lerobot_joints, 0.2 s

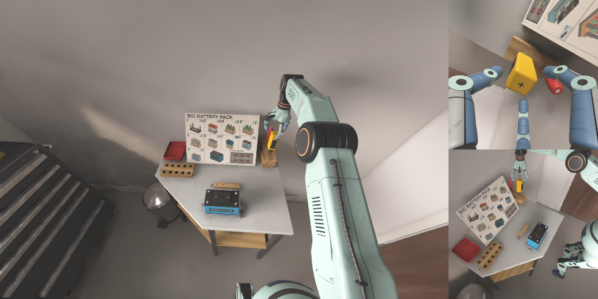R joints 1 56 36 0 83 -1, 679 -12 230, 0 0 -100, 100 0 0, 69, tips 0 -43 147, 37 21 147, -37 22 147. Torso joints 308. Base. Camera 49 215 741, 69 5 -72, 7 -100 0
{"j1.pos": 1.1, "j2.pos": 55.7, "j3.pos": 35.7, "j4.pos": 0.4, "j5.pos": 83.5, "j6.pos": -1.0, "grip.pos": 49, "thumb_x.pos": 0.0, "thumb_y.pos": -42.8, "thumb_z.pos": 146.8, "index_x.pos": 36.8, "index_y.pos": 21.2, "index_z.pos": 146.6, "middle_x.pos": -36.6, "middle_y.pos": 21.5, "middle_z.pos": 146.9, "t1.pos": 307.8, "forward.pos": 0.0, "left.pos": 0.0, "turn_left.pos": 0.0}

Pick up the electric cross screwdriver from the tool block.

{"j1.pos": 1.2, "j2.pos": 56.1, "j3.pos": 41.1, "j4.pos": 0.4, "j5.pos": 77.5, "j6.pos": -1.1, "grip.pos": 49, "thumb_x.pos": 0.0, "thumb_y.pos": -43.5, "thumb_z.pos": 146.8, "index_x.pos": 37.2, "index_y.pos": 21.3, "index_z.pos": 146.7, "middle_x.pos": -36.9, "middle_y.pos": 21.8, "middle_z.pos": 147.0, "t1.pos": 307.7, "forward.pos": 0.1, "left.pos": 0.0, "turn_left.pos": 0.0}
